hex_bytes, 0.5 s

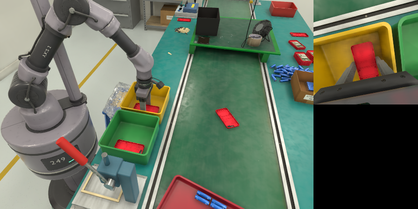R -62 699 719, -1 100 0, -26 0 -97, 64. Camera 736, -1 68 73, 100 1 0

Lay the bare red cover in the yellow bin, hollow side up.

8037FE8CB80080080081E
